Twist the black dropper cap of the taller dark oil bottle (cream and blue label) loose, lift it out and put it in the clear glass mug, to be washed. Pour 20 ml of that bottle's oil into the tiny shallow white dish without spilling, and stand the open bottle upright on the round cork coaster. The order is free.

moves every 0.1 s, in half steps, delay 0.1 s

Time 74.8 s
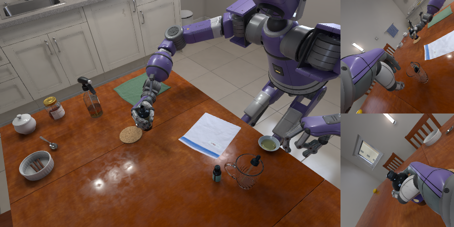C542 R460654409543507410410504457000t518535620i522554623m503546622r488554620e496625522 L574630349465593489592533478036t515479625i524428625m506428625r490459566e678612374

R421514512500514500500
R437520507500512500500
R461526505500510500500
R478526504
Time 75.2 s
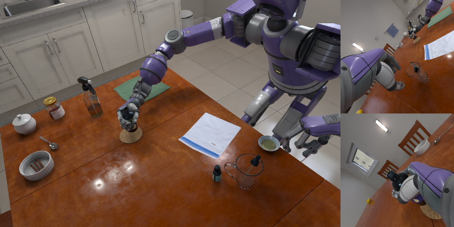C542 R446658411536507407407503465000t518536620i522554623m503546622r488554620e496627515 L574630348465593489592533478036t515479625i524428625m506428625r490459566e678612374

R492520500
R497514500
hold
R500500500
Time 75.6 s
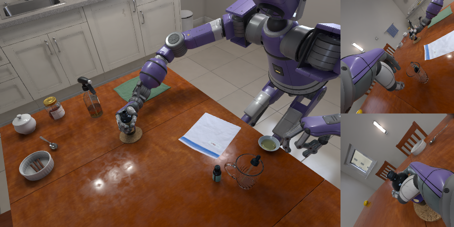C542 R444661411535506406406503465000t518536620i522554623m503546622r488554620e496629513 L574630348465593489592533478036t515479625i524428625m506428625r490459566e678612374

hold
hold
R500502500
R500506500
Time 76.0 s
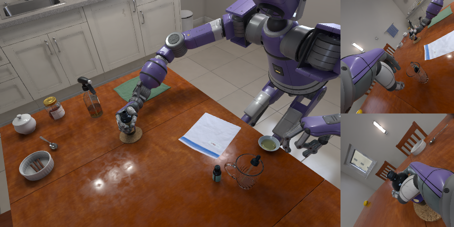C542 R444662411535506406406503465000t518536620i522554623m503546622r488554620e496629513 L574630348465593489592533478036t515479625i524428625m506428625r490459566e678612374

R500508500499502501500
R500510500
R501510501499500501500
R501508501
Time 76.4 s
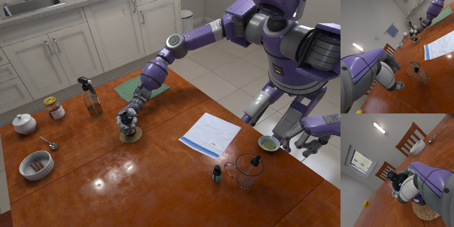C542 R444664411534506406406502466000t518536620i522554623m503546622r488554620e497631513 L574630348465593489592533478036t515479625i524428625m506428625r490459566e678612374

R500508500
R500506500
R500508500
R500508500
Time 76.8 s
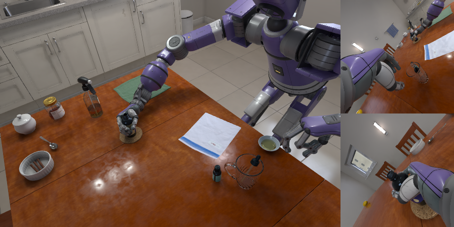C542 R444665411534505406406502466000t518535620i522554623m503546622r488554620e497632512 L574630349465593489592533478036t515479625i524428625m506428625r490459566e678612374

R500500500
hold
hold
hold
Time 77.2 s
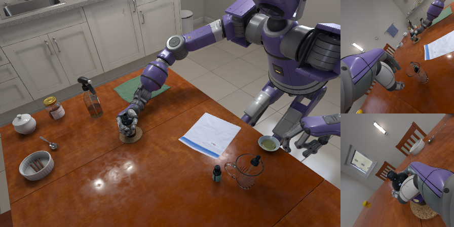C542 R444665411534506406406502466000t518535620i522554623m503546622r488554620e497632512 L574630348465593489592533478036t515479625i524428625m506428625r490459566e678612374

hold
hold
Rt502529488i498483493m502494497
Rt501511497i499494498m501498499r500499500
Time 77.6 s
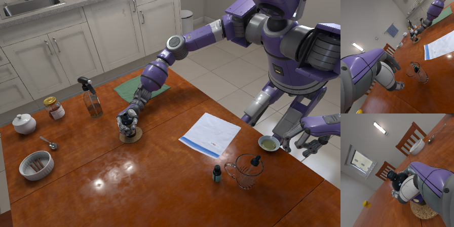C542 R444665411534506406406502466000t518535620i521554623m503546622r488554620e497632512 L574630349465593489592533478036t515479625i524428625m506428625r490459566e678612374

Rt500499500i501500500m499500500r500501500
Ri503501500m499502500r500502500
Rt501500499i501501500m499502500r500503500
Rt501501499i501501500m500503500r500503500
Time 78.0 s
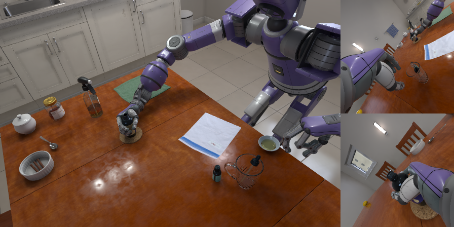C542 R444665411534506406406502466006t517531621i522557623m503548622r488555620e497632512 L574630349465593489592533478036t515479625i524428625m506428625r490459566e678612374

R501500499499500499500t500496500i501505500m499507500r500506500
R501500499t499487503i500515502m499516502r500512501
Rt498478503i501525502m498526503r499517502
Rt498478503i499524502m499527503r499520502
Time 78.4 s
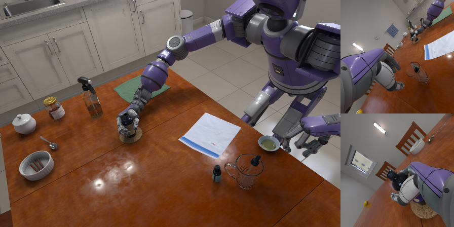C542 R445665411534505406406502466032t516520623i523571625m502563624r487567621e497632512 L574630348465593489592533478036t515479625i524428625m506428625r490459566e678612374

Rt499480501i499520500m500525501r500522501
Ri498510500m503517500r501516500
Rt500495500r501510500
Rt500501500m502505500
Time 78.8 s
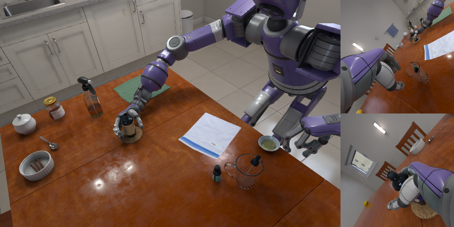C542 R445665411534505406406502466074t515501624i521590625m503589625r487589622e497632512 L574630348465593489592533478036t515479625i524428625m506428625r490459566e678612374

Rr500502500
Rm500501500
hold
hold
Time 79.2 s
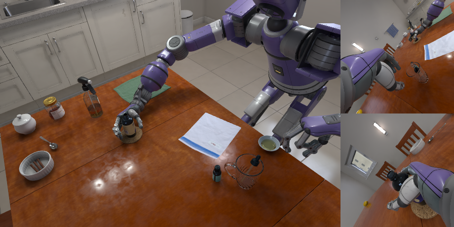C542 R445665411534505406406502466072t515503624i521590625m504590625r487591622e497632512 L574630348465593489592533478036t515479625i524428625m506428625r490459566e678612374

hold
hold
hold
hold
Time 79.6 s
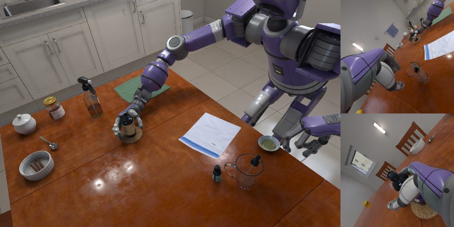C542 R445665411534505406406502466072t515503624i521590625m504590625r487591622e497632512 L574630349465593489592533478036t515479625i524428625m506428625r490459566e678612374

hold
hold
hold
hold
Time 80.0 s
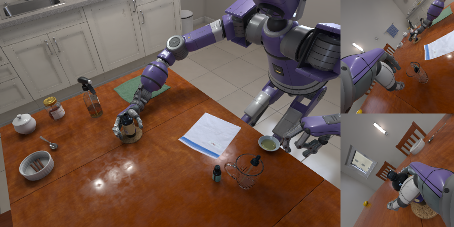C542 R445665411534505406406502466072t515503624i521590625m504590625r487591622e497632512 L574630348465593489592533478036t515479625i524428625m506428625r490459566e678612374

hold
R499500501
R497500506
R496498510
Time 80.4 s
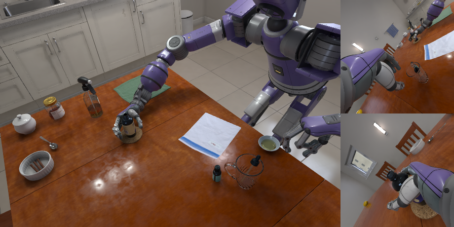C542 R444665412534505406406502466072t515503624i521590625m504590625r487591622e497632512 L574630348465593489592533478036t515479625i524428625m506428625r490459566e678612374

R496498513
R496500513
R495500512
R494498516
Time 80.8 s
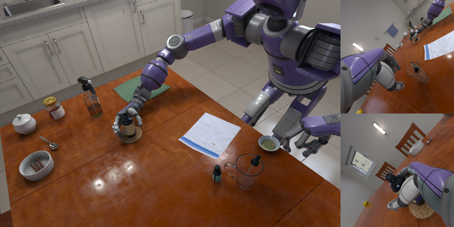C542 R443665414534505406406502466072t515503624i521590625m504590625r487591622e497631514 L574630348465593489592533478036t515479625i524428625m506428625r490459566e678612374

R492496520
R490494529
R486490536
R482484546
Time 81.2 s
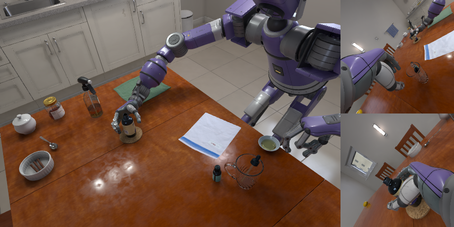C542 R441663420534505406406502466072t515503624i521590625m504590625r487591622e497630517 L574630348465593489592533478036t515479625i524428625m506428625r490459566e678612374

R483478552
R481468553
R481456550
R482442546
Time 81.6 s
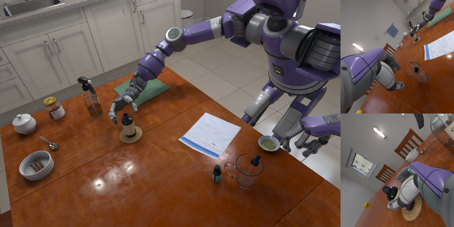C542 R437657432534505406406502466072t515503624i521590625m504590625r487591622e496624525 L574630348465593489592533478036t515479625i524428625m506428625r490459566e678612374

R486438539
R490450529
R492466517
R496482507
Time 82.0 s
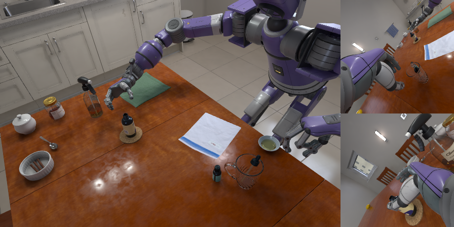C542 R435646438534505406406502466072t515503624i521590625m504590625r487591622e497617531 L574630349464593489592533478036t515479625i524428625m506428625r490459566e678612374

hold
hold
R500500500
hold
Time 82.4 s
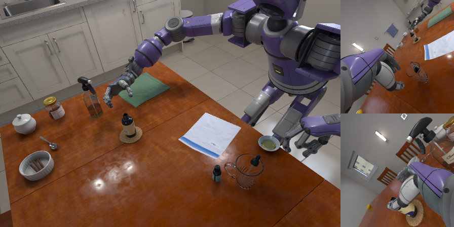C542 R435645438534505406406502466072t515503624i521590625m504590625r487591622e497617532 L574630349465593489592533478036t515479625i524428625m506428625r490459566e678612374

hold
hold
hold
hold
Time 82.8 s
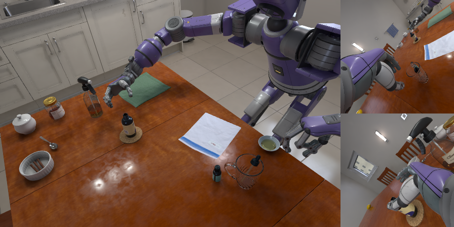C542 R435645438534505406406502466072t515503624i521590625m504590625r487591622e497617532 L574630349465593489592533478036t515479625i524428625m506428625r490459566e678612374

hold
hold
hold
hold
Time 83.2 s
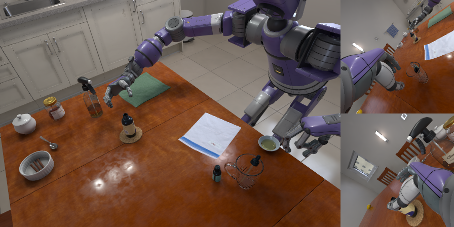C542 R435645438534505406406502466072t515503624i521590625m504590625r487591622e497617532 L574630349465593489592533478036t515479625i524428625m506428625r490459566e678612374

hold
hold
hold
hold
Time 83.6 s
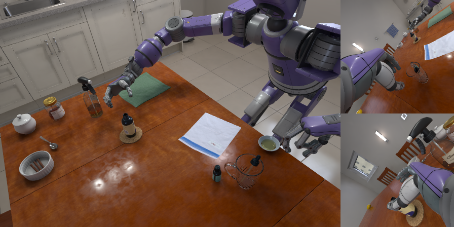C542 R435645438534505406406502466072t515503624i521590625m504590625r487591622e497617532 L574630349465593489592533478036t515479625i524428625m506428625r490459566e678612374

done
